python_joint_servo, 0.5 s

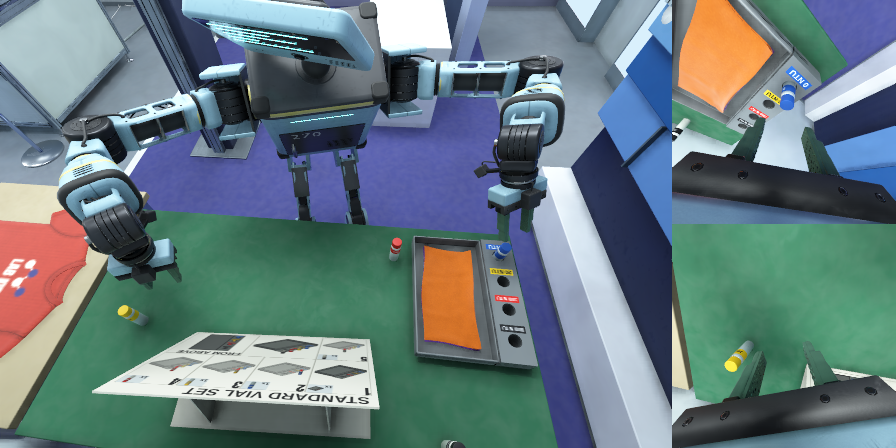R joints 143 61 -104 92 94 -95 20, 539 -422 121, 3 -11 -99, -17 98 -11, 52. L joints 143 68 -100 110 -103 81 -122, 563 393 149, 46 12 -88, -26 97 0, 52. Torso joints 330. Base. Camera 880 -40 760, -55 4 -83, 14 99 -4
right.servo_j([2.496, 1.062, -1.818, 1.608, 1.641, -1.667, 0.350])
right.gripper.move(0.052)
left.servo_j([2.496, 1.188, -1.740, 1.922, -1.803, 1.405, -2.135])
left.gripper.move(0.052)
torso.move(0.330)
base.move(0.000, 0.000, 0.000)

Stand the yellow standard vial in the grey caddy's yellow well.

right.servo_j([2.438, 1.010, -1.819, 1.156, 1.705, -1.652, 0.113])
left.servo_j([2.493, 1.189, -1.742, 1.922, -1.805, 1.402, -2.133])
torso.move(0.332)
